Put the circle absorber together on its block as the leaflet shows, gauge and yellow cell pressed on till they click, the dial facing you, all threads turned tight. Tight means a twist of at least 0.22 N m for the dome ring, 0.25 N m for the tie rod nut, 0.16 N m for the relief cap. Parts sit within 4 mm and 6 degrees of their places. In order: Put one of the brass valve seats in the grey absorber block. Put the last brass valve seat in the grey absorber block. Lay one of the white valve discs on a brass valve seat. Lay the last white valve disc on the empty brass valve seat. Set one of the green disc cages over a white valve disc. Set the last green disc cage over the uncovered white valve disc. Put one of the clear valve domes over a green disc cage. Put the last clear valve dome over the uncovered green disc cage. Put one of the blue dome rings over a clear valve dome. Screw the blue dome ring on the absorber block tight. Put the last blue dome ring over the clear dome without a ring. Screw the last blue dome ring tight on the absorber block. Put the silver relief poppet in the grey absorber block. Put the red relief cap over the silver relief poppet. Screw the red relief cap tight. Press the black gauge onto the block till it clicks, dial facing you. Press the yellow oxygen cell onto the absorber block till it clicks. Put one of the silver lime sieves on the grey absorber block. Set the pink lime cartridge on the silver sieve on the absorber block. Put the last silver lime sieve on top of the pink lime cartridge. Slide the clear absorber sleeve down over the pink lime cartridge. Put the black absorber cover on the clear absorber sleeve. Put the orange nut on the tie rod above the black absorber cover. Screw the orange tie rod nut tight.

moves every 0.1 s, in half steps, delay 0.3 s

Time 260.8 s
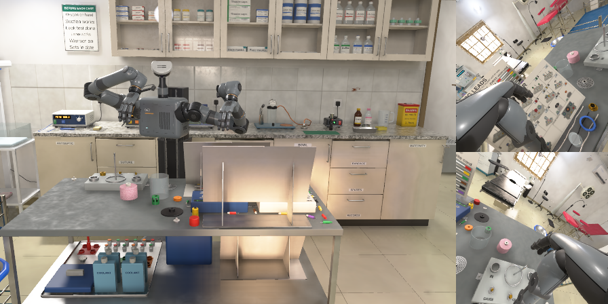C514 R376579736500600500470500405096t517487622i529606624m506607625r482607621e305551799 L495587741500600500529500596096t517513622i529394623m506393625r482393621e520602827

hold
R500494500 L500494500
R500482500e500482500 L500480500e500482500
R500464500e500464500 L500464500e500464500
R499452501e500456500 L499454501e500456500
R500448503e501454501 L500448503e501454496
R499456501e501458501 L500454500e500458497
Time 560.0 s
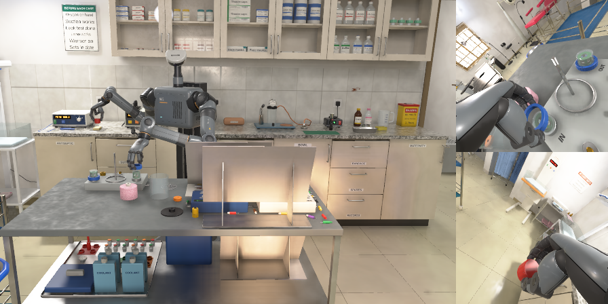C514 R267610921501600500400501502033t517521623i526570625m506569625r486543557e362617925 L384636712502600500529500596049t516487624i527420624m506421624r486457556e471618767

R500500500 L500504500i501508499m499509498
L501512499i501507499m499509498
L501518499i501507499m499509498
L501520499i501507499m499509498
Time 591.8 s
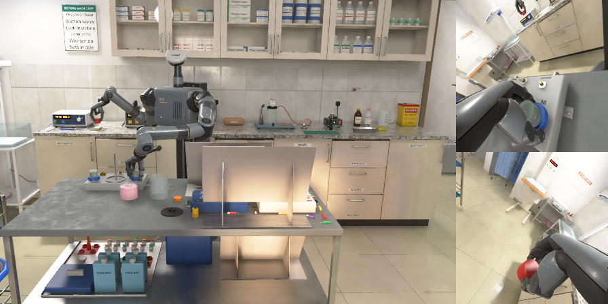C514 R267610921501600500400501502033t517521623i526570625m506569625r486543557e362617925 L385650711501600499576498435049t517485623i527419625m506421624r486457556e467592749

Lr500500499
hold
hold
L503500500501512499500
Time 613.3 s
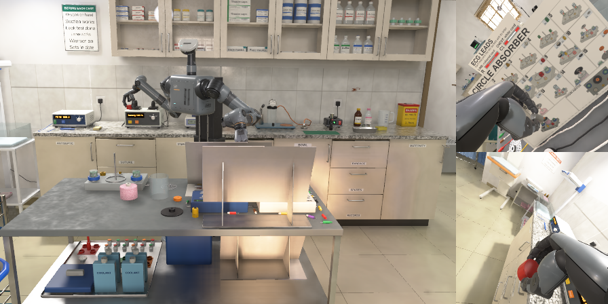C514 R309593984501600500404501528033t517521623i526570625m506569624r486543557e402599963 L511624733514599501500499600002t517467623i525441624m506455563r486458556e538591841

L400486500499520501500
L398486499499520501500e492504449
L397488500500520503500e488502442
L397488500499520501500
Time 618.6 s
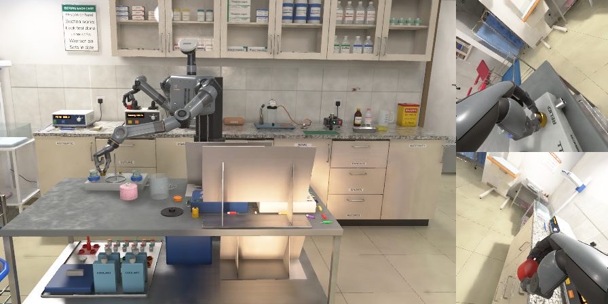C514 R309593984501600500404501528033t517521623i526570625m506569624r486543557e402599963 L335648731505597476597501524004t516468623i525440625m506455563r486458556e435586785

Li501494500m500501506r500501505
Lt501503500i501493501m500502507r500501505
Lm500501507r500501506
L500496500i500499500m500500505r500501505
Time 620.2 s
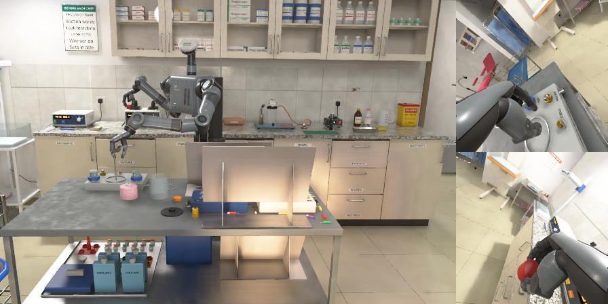C514 R309593984501600500404501528033t517521623i526570625m506569624r486543557e402599963 L359627734503599483594503534012t517473623i525434625m506456575r487460567e465592776

L590446507508492500500
L589446505507492502500
L589446505507490502500
L589446505508490500500
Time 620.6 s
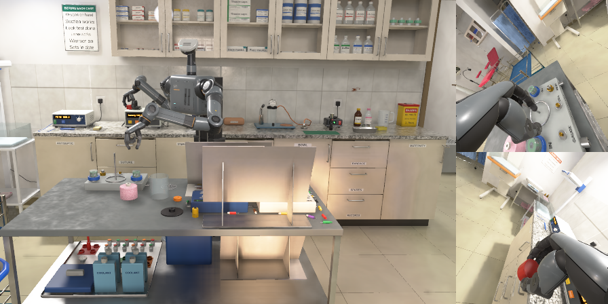C514 R309593984501600500404501528033t517521623i526570625m506569624r486543557e402599963 L381614736502599489591502541012t517473623i525434625m506456575r487460567e486592775

L589446505508492500500
L586448505508492500500
L573456504507492499500
L554468504506494500500
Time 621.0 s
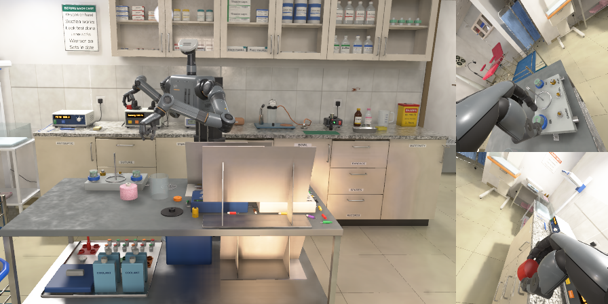C514 R309593984501600500404501528033t517521623i526570625m506569624r486543557e402599963 L400602738501600494588502547012t517473623i525434625m506456575r487460567e502588778

L527482502
hold
L500500497
hold
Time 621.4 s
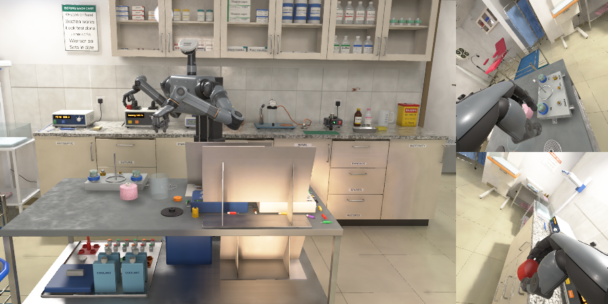C514 R309593984501600500404501528033t517521623i526570625m506569624r486543557e402599963 L414593740500600498586501551012t517473623i525434625m506456575r487460567e510587781

hold
L501500501
B500500502
B500500508
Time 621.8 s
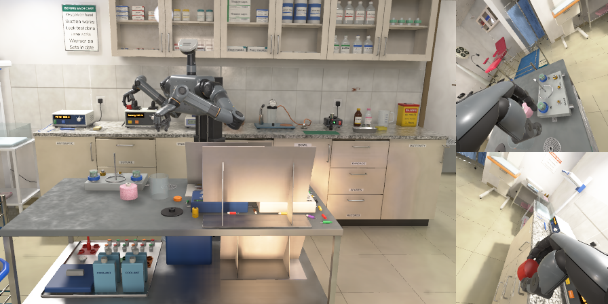C514 R309593984501600500404501528033t517521623i526570625m506569624r486543557e402599963 L414593739501600498586500551012t517473623i525434625m506456575r487460567e510586781

B500500518
B500500529
R500498497 L503500497 B500500538
B500500545
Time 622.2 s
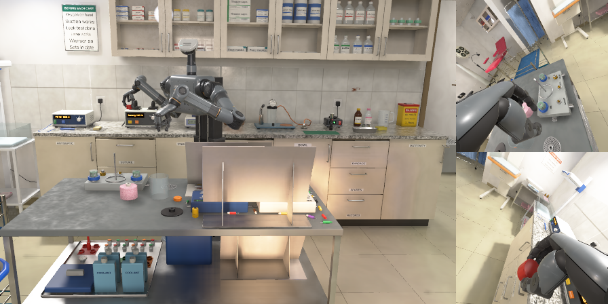C514 R308593982501600500404501527033t517521623i526570625m506569624r486543557e400599962 L416593739501600498585500552012t517473623i525434625m506456575r487460567e512586782

R500500497 L503500500 B500500552
R499500499 B500500559
B500500565
B500500569
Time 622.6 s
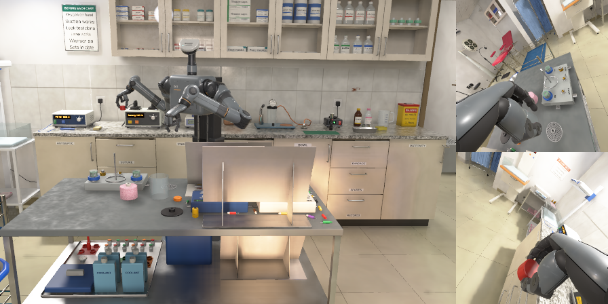C514 R297593964501600500401501515033t517521623i526570625m506569624r486543557e390599955 L434593736501600499578500562012t517473623i525434625m506456575r487460567e526586792

R501500499 L503500500 B500500574
Rm500494498 B500500577
B500500580
R500498500 B500500580
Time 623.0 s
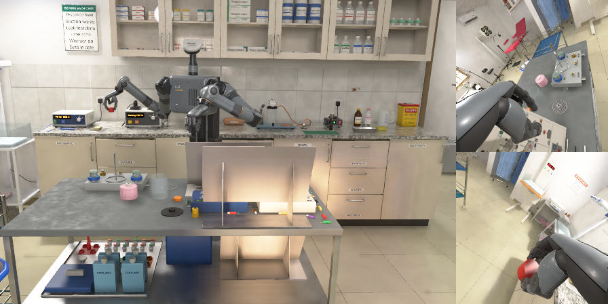C514 R284593932501600500400501494033t517521623i526570625m506569624r486543557e377599941 L464593737501600499564500577012t517473623i525434625m506456575r487460567e543586810

L500500500 B500500581
R500500500 B500500580
B501500577
B501500573
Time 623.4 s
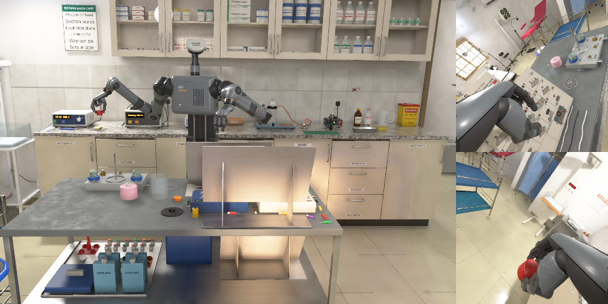C514 R278593890500600500404501471033t517521623i526570625m506569624r486543557e365599922 L500593745501600499544500590012t517473623i525434625m506456575r487460567e559586835

B500500569
B500500564
B500500558
R500500503 B500500550
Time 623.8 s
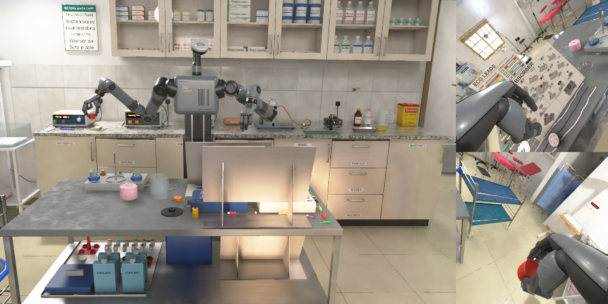C514 R281593850500600501414501449033t517521623i526570625m506569624r486543557e359599902 L531593760501600499522500598012t517473623i525434625m506456575r487460567e567586861

L499500499 B500500542
R499500501 B500500534
L499500499 B500500525
R499500501 B500500517
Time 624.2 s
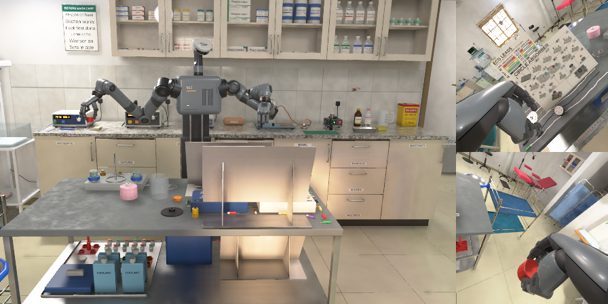C514 R289593823500600501424501435033t517521623i526570625m506569624r486543557e357599888 L551593776501600500505500600012t517473623i525434625m506456575r487460567e569586881

R499500504 L497500500
hold
L499500499
hold
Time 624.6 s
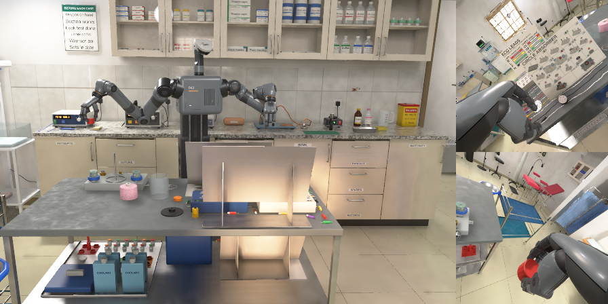C514 R294593812500600501428501430033t517521623i526570625m506569624r486543557e357599883 L558593784501600500498500600012t517473623i525434625m506456575r487460567e569586887

hold
hold
R500498500
hold
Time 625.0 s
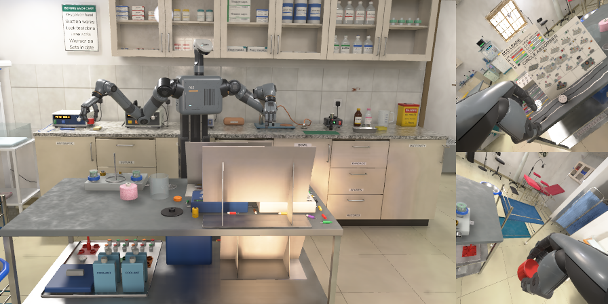C514 R294593813500600501428501430033t517521623i526570625m506569624r486543557e357599883 L558593783502600500498500600012t517473623i525434625m506456575r487460567e569586887

hold
R512514475500482500500
R526530449500462500500
R535538433500452500500
R536542426500448500500
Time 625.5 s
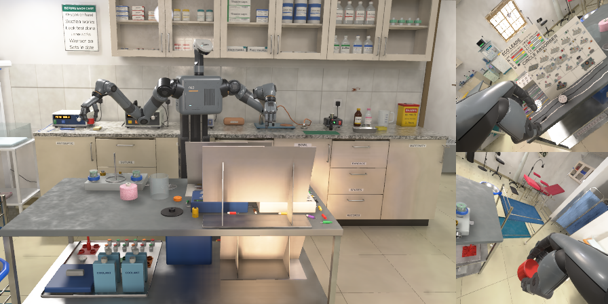C514 R295594811500600501432501426033t517521623i526570625m506569624r486543557e357599883 L558593783502600500498500600012t517473623i525434625m506456575r487460567e569586887

R538544421500444500500
R539544423500444500500
R541544421497444500500
R541544421497446500500
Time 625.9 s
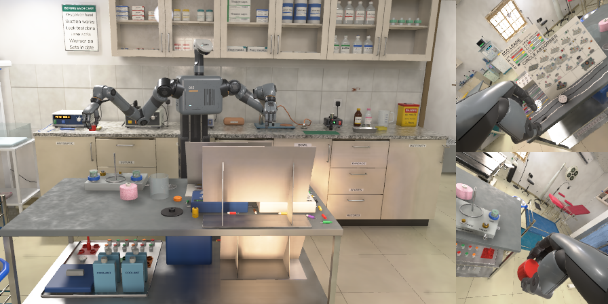C514 R302603795500600501466501406033t517521623i526570625m506569624r486543557e356600878 L558593783502600500498500600012t517473623i525434625m506456575r487460567e569586887

R541546421500446500500
R539544420500446500500
R539544420499444499500
R539544423499446499500
